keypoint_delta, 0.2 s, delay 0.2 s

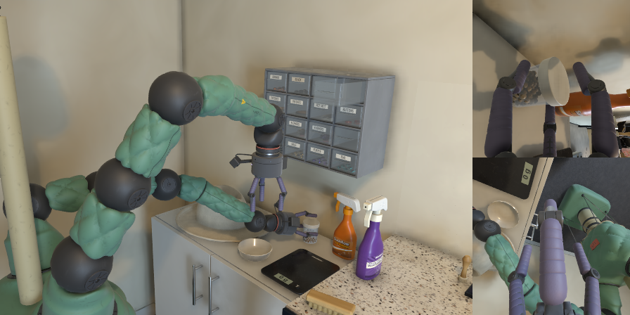R 89 434 990, 0 100 0, 15 0 -99, 76. L 295 658 1317, 89 24 38, 22 -97 10, 65. Camera 722, 1 29 96, 100 -2 0

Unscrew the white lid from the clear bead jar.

R500500500 L486453493497514499503487501
